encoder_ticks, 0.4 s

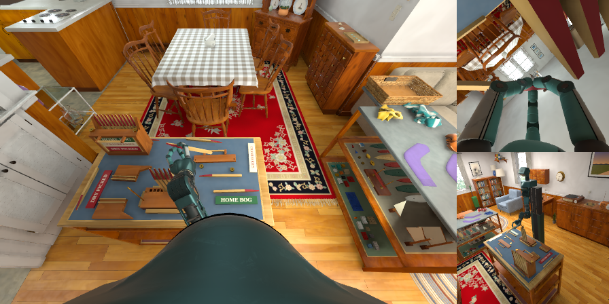R joints -34 1 127 -19 -82 -6, 516 223 1137, 90 42 -7, -8 32 94, 8, tips 0 -9 150, 8 5 150, -16 9 153. Torso joints 793. Base. Camera 104 1 1679, 59 1 -81, 1 -100 0
1663,2054,3495,1835,1114,1983,8,0,-9,150,8,5,150,-16,9,153,793,0,0,2048

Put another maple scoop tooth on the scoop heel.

1472,1971,3554,1691,1094,2460,0,0,-4,148,1,1,146,-3,2,146,793,0,0,2048
